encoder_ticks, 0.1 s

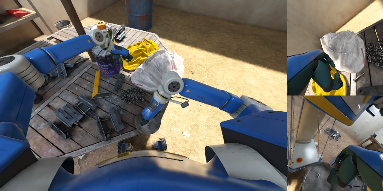R joints 33 46 -48 133 -95 80 134, 289 -48 138, 0 0 -100, -55 84 0, 12, tips 17 28 106, 18 66 107, 6 44 75. L joints 69 45 -68 72 -73 48 126, 677 80 169, 18 -3 -98, -19 98 -6, 12, tips 17 -28 106, 18 -66 107, 6 -44 75. Torso joints 419. Camera 122 -5 634, 53 -4 -85, -7 -100 0
2422,2576,1503,3560,971,2962,3577,12,17,28,106,18,66,107,6,44,75,2835,2561,1271,2863,1216,2599,3487,12,17,-28,106,18,-66,107,6,-44,75,419

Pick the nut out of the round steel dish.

2420,2575,1501,3558,967,2960,3574,12,17,28,106,17,65,108,6,44,75,2835,2485,1249,2766,1197,2597,3428,12,17,-28,106,17,-65,108,6,-44,75,419
